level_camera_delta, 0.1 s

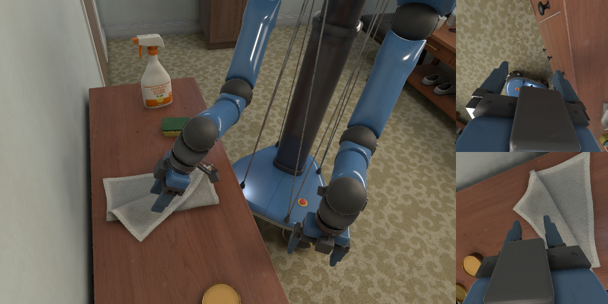R -127 651 438, -46 87 -18, -21 9 97, 48. L 260 700 333, -4 100 -6, -96 -2 27, 94. Camera 737, 6 73 68, 100 -8 0

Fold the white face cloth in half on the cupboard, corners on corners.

R466518471508476498500 L500500500
